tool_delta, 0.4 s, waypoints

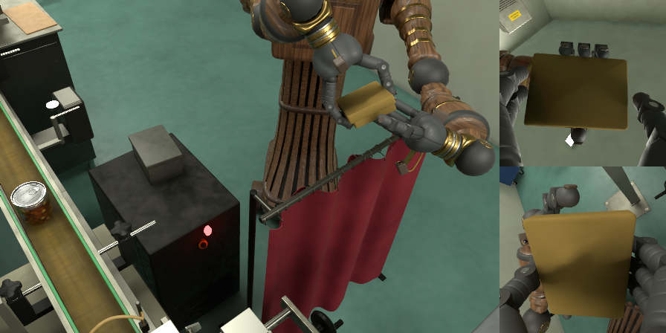R 232 535 698, 58 75 -31, -81 54 -22, 81, tips 0 -52 145, 23 47 146, 0 47 147, -23 47 146. L 253 545 693, -91 -38 15, 0 -38 -92, 119, tips 0 67 145, 23 -66 147, 0 -69 146, -23 -97 134. Camera 1171, 1 71 70, 100 -2 0

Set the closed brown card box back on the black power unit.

R500500500500500500485t500511500i500492500m500493500r500492500 L510500479500509500507t500509500i500493500m500495500r500495495
